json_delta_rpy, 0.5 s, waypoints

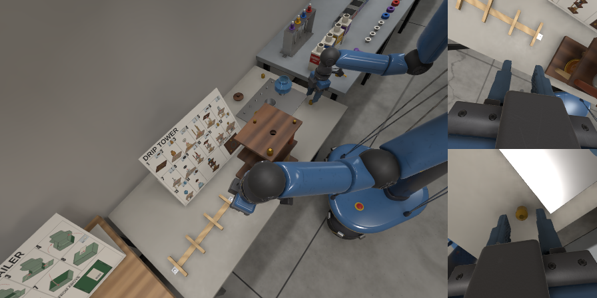R 421 -217 42, 12 7 -99, 49 -87 0, 41. L 686 423 323, 33 -9 -94, -26 -97 0, 33. Base. Camera 611 629 988, 18 -47 -86, -98 -15 -12

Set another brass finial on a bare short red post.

{"right": {"position": {"x": -1.6, "y": 2.3, "z": -30.9}, "rotation": {"roll": -0.1, "pitch": -0.1, "yaw": -0.1}}, "left": {"position": {"x": -0.1, "y": 0.1, "z": 0.1}}}
